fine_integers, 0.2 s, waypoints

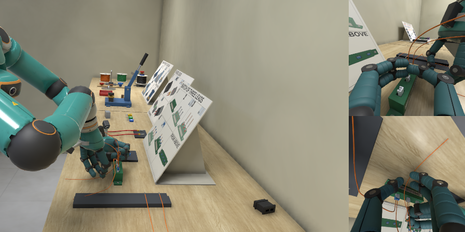R 419 -46 31, 24 18 -95, -62 79 -1, 11, tips 0 -15 145, 12 14 147, -12 14 147. L 478 0 64, 39 -92 -1, -92 -38 -3, 0, tips 0 8 129, 12 -5 130, -12 -4 131. Base. Camera 421 -1019 435, 21 95 -22, 98 -19 9
41930,-4560,3085,-9326,26933,1340,1132,0,-1476,14504,1152,1383,14680,-1151,1351,14663,47847,-48,6412,14942,-10239,15073,0,0,778,12917,1151,-461,13029,-1152,-424,13064,0,0,0

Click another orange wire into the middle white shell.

41920,-4522,3110,-9328,26935,1335,1110,0,-1485,14503,1151,1373,14684,-1152,1288,14691,47875,-17,6419,14947,-10246,15075,0,0,543,12794,1151,-290,12937,-1152,-209,12932,0,11,1
